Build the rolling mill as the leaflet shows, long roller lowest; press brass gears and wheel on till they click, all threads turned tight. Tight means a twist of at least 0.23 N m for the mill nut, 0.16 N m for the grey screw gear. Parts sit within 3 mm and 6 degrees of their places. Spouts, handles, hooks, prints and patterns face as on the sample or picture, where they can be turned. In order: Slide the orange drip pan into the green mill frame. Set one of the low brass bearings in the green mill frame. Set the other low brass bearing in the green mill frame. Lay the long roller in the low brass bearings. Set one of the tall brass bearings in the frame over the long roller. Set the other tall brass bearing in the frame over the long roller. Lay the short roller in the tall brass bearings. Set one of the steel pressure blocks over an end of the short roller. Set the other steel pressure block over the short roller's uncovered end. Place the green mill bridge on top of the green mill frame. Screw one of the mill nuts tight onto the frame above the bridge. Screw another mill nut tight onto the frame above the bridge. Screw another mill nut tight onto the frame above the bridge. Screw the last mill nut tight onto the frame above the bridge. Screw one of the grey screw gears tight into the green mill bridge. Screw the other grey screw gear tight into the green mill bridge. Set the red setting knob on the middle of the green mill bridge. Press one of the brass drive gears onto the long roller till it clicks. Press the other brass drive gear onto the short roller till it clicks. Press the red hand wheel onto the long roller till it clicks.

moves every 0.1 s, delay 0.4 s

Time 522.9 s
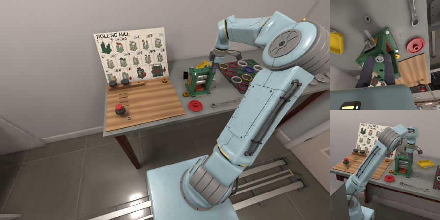C550 R566600399500600500504500400025e572533319

R501500503500468500500e516511505
R498501503499488500475
R497500502e503504504
R498500501500500500500e503502501
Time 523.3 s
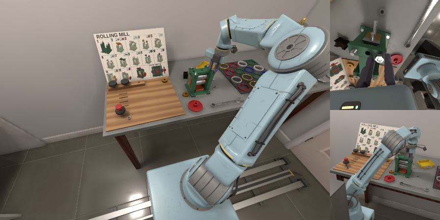C550 R568600400500600501572500431025e577535319

hold
hold
hold
R500500500500502500500
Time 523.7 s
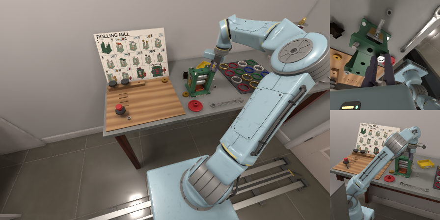C550 R568600401500600500584500446017e581539321

R499500499500517500500
R498500498500536500500
R497500498500546500500
R497500499501550500500e490494497
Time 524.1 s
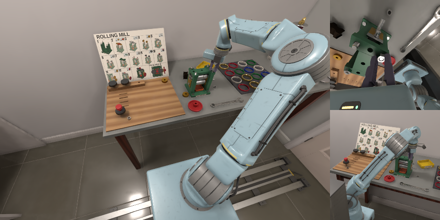C550 R568600401500600500584500446016e582539321

R497500499501551500500
R496500500500552500500
R496500501500551500500
R496500502501552500500
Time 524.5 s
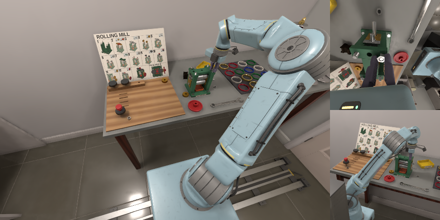C550 R567600400500600500544500410016e579537320

R497500502501551500500e491496501
R497500503501550500500
R497500504501551501500
R498500504500551501500
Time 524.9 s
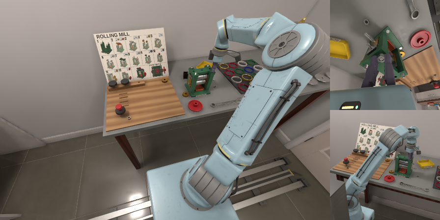C550 R565600400500600500467500406016e573534320

R499500505500552500500
R500500505500552500500
R500500505500552500500e492499504
R501500505500552500500e493500504
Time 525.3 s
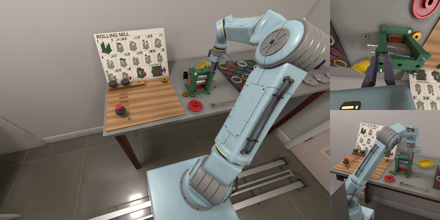C550 R564600401500600500410500456016e569532321

R502500504501553500500e492500503
R503500504501552500500
R503500503500553501500
R504500503500553501500
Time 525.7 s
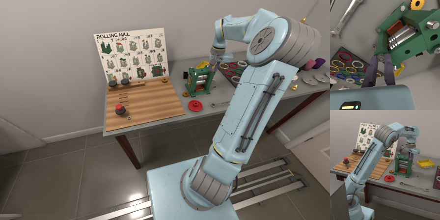C550 R564600402500600500406500534016e563532322

R504500502501553500500
R504500501501554500500
R504500500500553501500
R504500499500553501500e494499501
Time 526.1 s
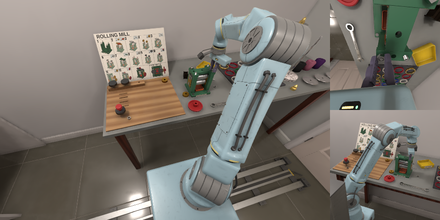C550 R565600404500600500459500591016e559531324

R504500499500554500500e494498500
R503500498500553500500e492498500
R503500497501553500500
R502500497501553500500
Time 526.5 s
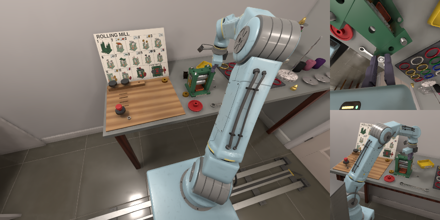C550 R567600404500600500539500592016e555531325

R501500497500554501500
R500500497500553501500
R499500497501553500500
R499500497501544500500e493498498
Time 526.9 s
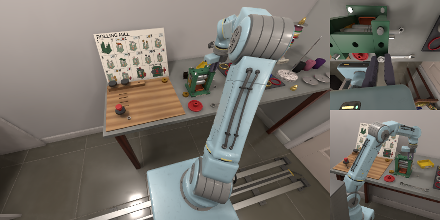C550 R568600403500600500594500535016e551530325

R499499499500524500500
hold
hold
R500499500501500500510
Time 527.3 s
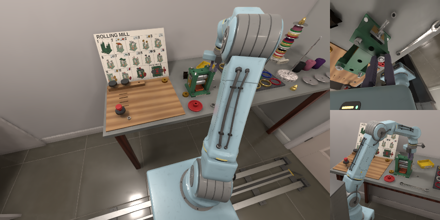C550 R568600401500600500591500458016e546529325

R500499500501500500509
hold
hold
R500501501500498500500
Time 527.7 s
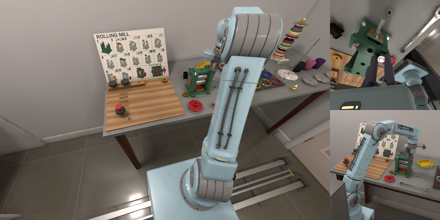C550 R568600401500600500584500446016e545529325

R501501501500482500500
R504500502499462500500
R504500504499450500500
R502500505500447500500
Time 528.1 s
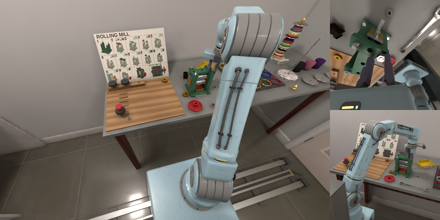C550 R568600401501600501584500446025e545529324

R500500505500447500500e513503501
R498500505500447500500e513503501
R497501505500447500500e511503502
R496500504500446499500e510503501
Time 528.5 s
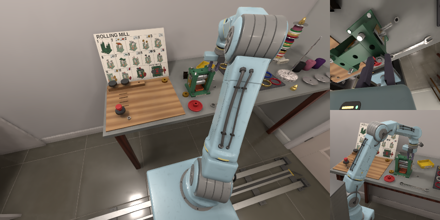C550 R569600402500600500600500501025e548530325

R496500503500447499500
R495500502500447500500
R494500501500447500500
R494500500500447499500
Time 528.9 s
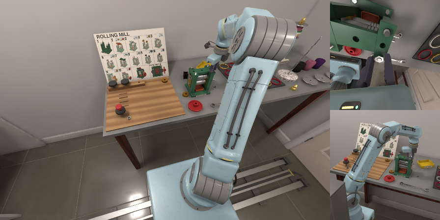C550 R568600404500600500567500574025e553531325

R494500499500446499500
R495500498499446499500e511501497
R496501496499447499500
R497501495500447500500
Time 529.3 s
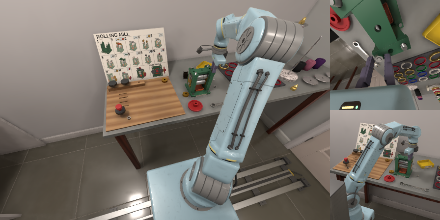C550 R566600405500600501493499600025e557531325

R497500495500447500500
R498499495500448500500
R499500495500446500500e512501495
R501500494500447499500e514501495
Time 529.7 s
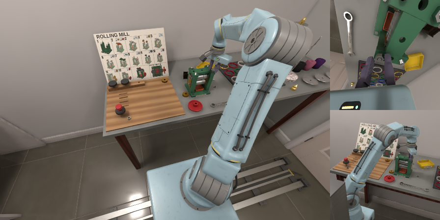C550 R564601404500600500422500562025e561532324

R502500494500447499500
R502500495500449500500
R503500496500448500500
R504500497500448500500
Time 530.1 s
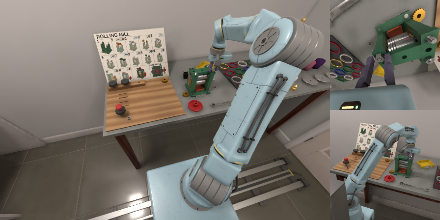C550 R563600402500600500401500486025e565532322

R505500497500449500500e515505498
R506501498500450499500e516506498
R506500499500449499500
R505500501500449500500
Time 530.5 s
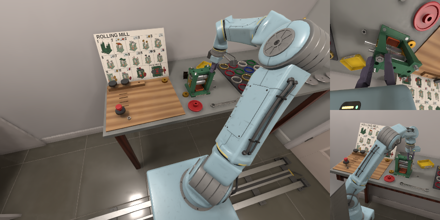C550 R564600399500600500440500420025e570532320

R505500502500450500500
R504501502499450500500e522515504
R504501503499448500500e536527508
R504500504500457500500e535529508
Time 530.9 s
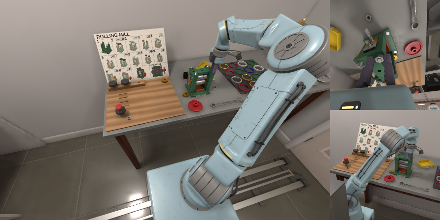C550 R567600399500600500513500401025e576535319

R500499504501478500500e518519507
R497500503500494500475e505508505
R498500501
R499500500
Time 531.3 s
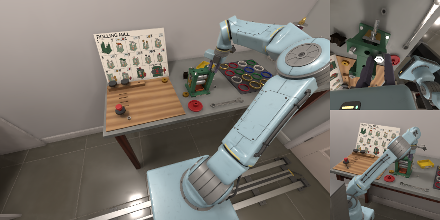C550 R568601400500600500578500437025e586542320

hold
hold
hold
R500500499500511500500e494493498
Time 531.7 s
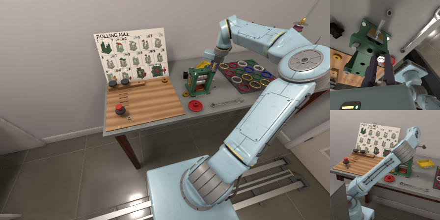C550 R568600401500600500585500447017e591547322

R498501498500532500500e477479494
R497501497500547500500e463471492
R497500498500551500500
R497500498500552500500
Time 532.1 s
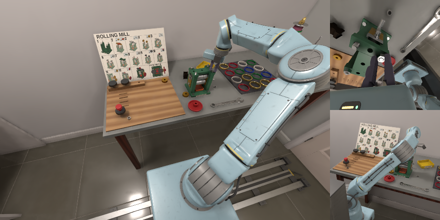C550 R568600401500600500583500445016e591546322

R496500499500551500500
R496500500500552500500
R496500501500551500500
R497500502500551500500
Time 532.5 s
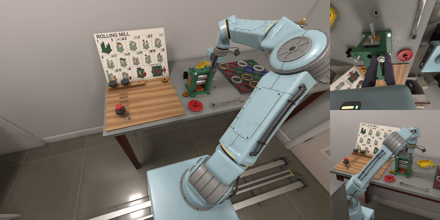C550 R567600400500600500529500404016e580537320

R497500503501551501500
R498500503501550501500
R498500504500552500500
R499500504500552500500e491499504
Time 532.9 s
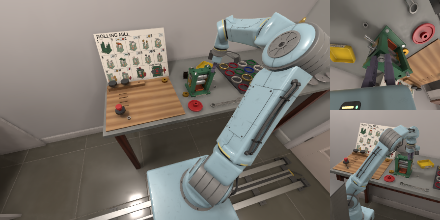C550 R565600400500600500453500412016e573534320

R500500505500553500500e492499504
R501500505500554500500e490499504
R501500505501553500500e490499504
R502500504501554500500
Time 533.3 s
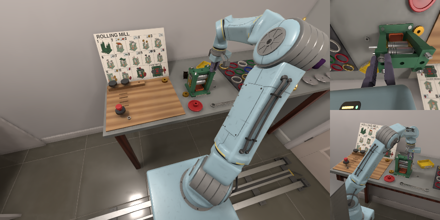C550 R564600401500600500404500470016e567532321

R503500504500553501500
R504500503500553501500
R504500503501553500500
R505500502500554500500
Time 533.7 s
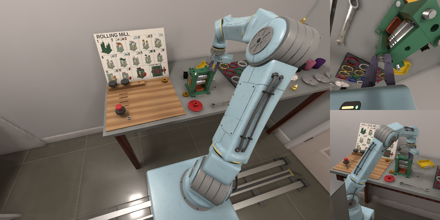C550 R564600403500600500413500550016e563532323

R505500501500554500500e494499502
R505500500501553500500
R505500499501553500500
R504500498500553500500
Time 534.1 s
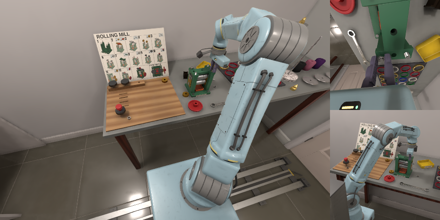C550 R565600404500600500476500597016e558531324

R504500497500553501500
R503500497500554501500
R503500496500553500500e492498499
R502500496500554500500e493498498
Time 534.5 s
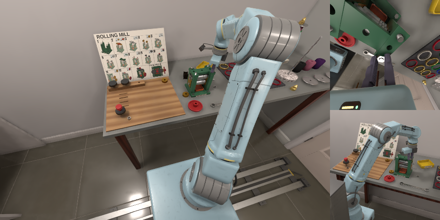C550 R567601404500600500554500584016e555531325

R501500496500553500500
R500500496500553500500
R499500497500546500500
R499500498500527500500
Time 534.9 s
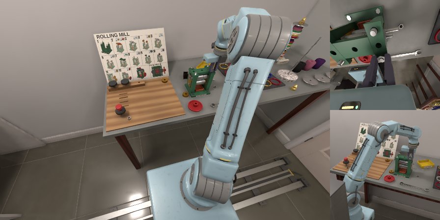C550 R568601402500600500598500518016e550530325

hold
hold
R500500500500500500510
R500500500500500500509
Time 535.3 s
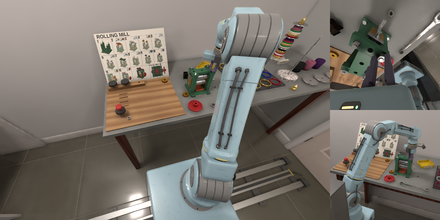C550 R568601401500600500586500448016e546529325

hold
hold
R500500500500499500500
R502500501500484500500
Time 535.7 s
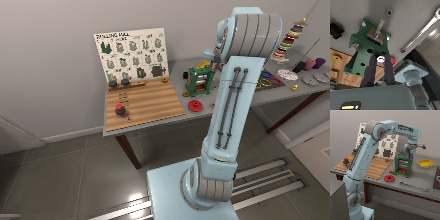C550 R568601401500600500584500446024e545529325

R504500502500464500500
R504500503500451500500
R502500505500448500500e514503501
R500500506500447500500e514503501
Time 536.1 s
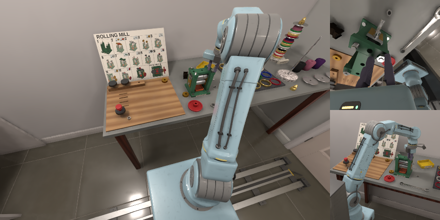C550 R568601401500600500586500449025e545529325

R498500505500447500500e512503502
R496500505500447499500e510503502
R496500504500446499500
R496500503499447500500
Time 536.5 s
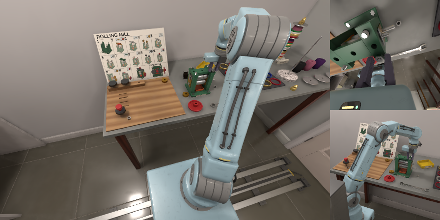C550 R569601403500600500598500520025e550530325

R495500502499447500500
R494501502500446500500
R494500500500447500500
R495500499500447499500e510501497
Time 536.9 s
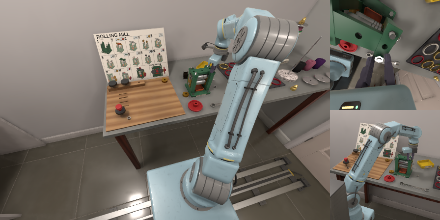C550 R568601405500600500553499585025e554531325

R495500497500448499500e511501496
R495500496500447500500e510500496
R495500496500447500500e509500496
R497500496500447499500e509500495
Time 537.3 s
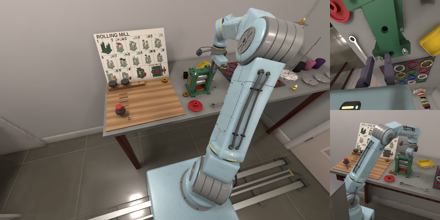C550 R565601405500600500474500597025e557532325

R498500494500446499500
R499500494500447500500
R501500494500447500500
R502500495500447499500
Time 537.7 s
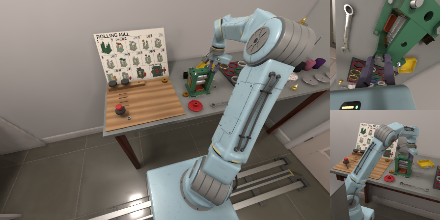C550 R563601403500600500412500548025e562532324

R503500495500449499500e513502496
R503500496500448500500e515503496
R504500497500450500500e514504497
R504501497500449500500
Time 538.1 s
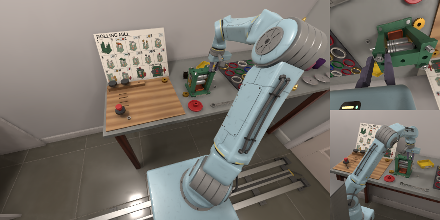C550 R563601401500600500405500469025e566532321

R506501498500449499500
R506500499500449499500
R505500500499449500500
R505500501499451500500e515509502
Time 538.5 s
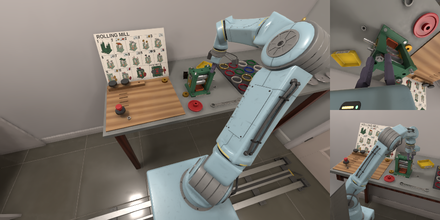C550 R565601399500600500455500411025e572533319

R505500503500450500500e523515503
R505500504500448500500e534525506
R504500504500455500500e534528509
R500500504500477500500e520519507
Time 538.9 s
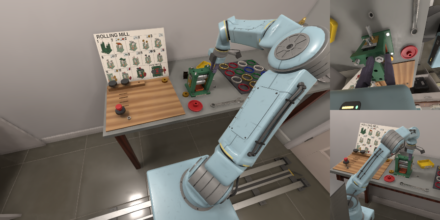C550 R567601399500600500530500405025e577535319

R497500502500494500475e507509505
R497500501
hold
hold
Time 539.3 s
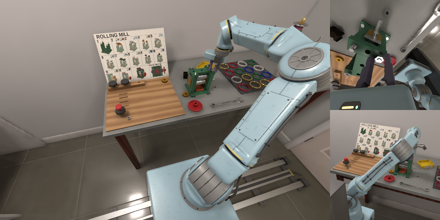C550 R569601400500600500583500445025e589545321

hold
hold
R500500499500509500500e494494498
R498501498500529500500e478480494
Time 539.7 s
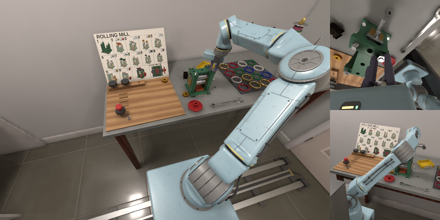C550 R568601401500600500584500446017e591547323

R497501497500546500500e463470493
R497501498500551500500e467476494
R497500498500553500500
R496500499500552500500
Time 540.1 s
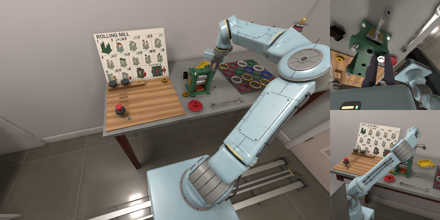C550 R568601401500600500577500437016e590546322

R496500500500551500500
R496500501500550500500
R496500502500551500500e489496502
R497500503500551500500e491497503
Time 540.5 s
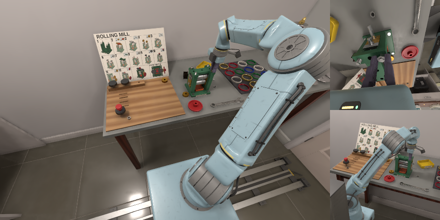C550 R566601400500600500511500401016e578536320

R497500503500552501500
R498500504500551501500
R499500504500552500500
R499500505500552500500
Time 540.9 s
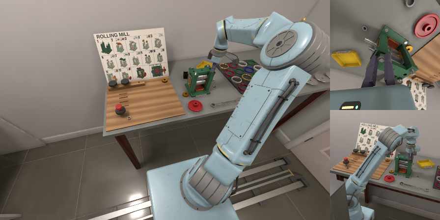C550 R565601400500600500439500421016e572533320

R500500505500554500500e491500504
R501500505500553500500
R502500505501554500500
R503500504501553500500
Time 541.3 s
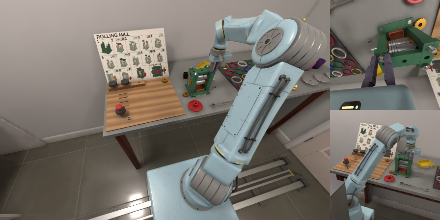C550 R564601401500600500401500489016e567532322

R504500503500553500500
R504500503500553501500
R505500502501553501500e494500502
R505500501501554500500e494499501
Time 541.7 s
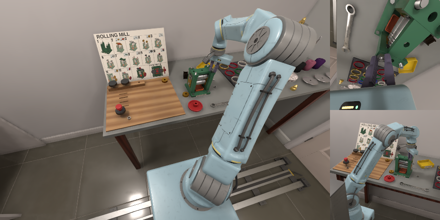C550 R564601403500600500424500565016e562531323

R505500500500553500500e493499501
R505500499500554500500
R504500498500553500500
R504500498500553500500
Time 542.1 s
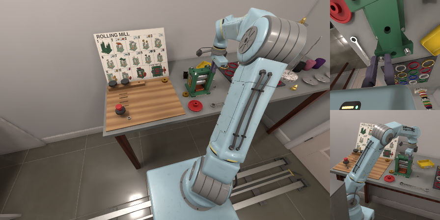C550 R566601404500600500495500600016e558531324

R503500497500553501500
R503500496501553501500
R502500496500554500500e492497498
R501500496500553500500
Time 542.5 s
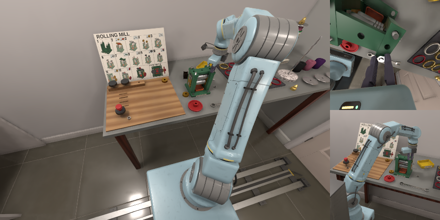C550 R567601403500600500569500572016e554531325

R500500496500554500500
R499500496500548500500
R499500498500529500500
hold
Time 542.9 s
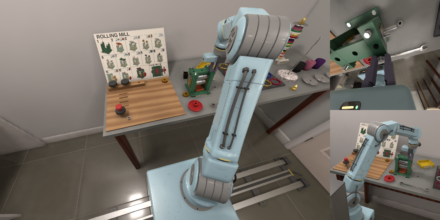C550 R568601402500600500600500499016e549530325

hold
R500500500500500500510
R500500500500500500509
hold
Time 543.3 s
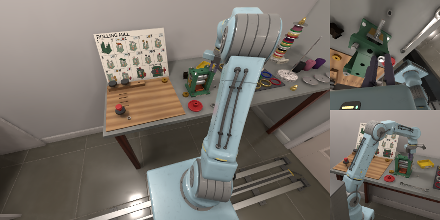C550 R568601401500600500584500446016e545529325

hold
hold
R501500501500486500500
R504500502500465500500
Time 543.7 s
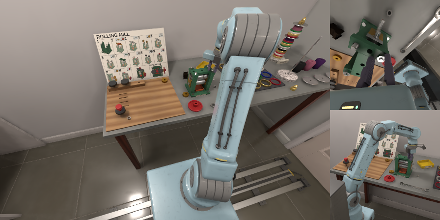C550 R568601401500600500584500446025e545529325

R504500503500451500500
R502500504500448500500
R500500506500447500500e514504502
R499500506500448499500e514504502
R498500505500447499500
